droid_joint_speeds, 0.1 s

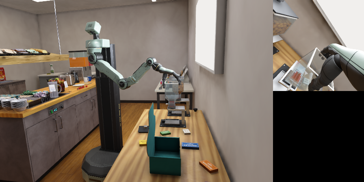R joints -81 48 84 3 -81 -21, 189 767 339, 22 24 -94, -16 96 21, 109, tips 17 -7 148, 26 124 148, 5 118 150, -17 120 146. Torso joints 625. Base. Camera 1758 1018 607, -92 -33 -19, -33 94 -4

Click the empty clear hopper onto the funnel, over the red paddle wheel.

[-0.01, 0.09, 0.07, -0.01, -0.15, 0.01, 0.18, 0.000, 0.000, 0.000, 0.000, 0.000, 0.000, 0.000, 0.000, 0.000, 0.000, 0.000, 0.000, 0.002, 0.000, 0.000, 0.00]
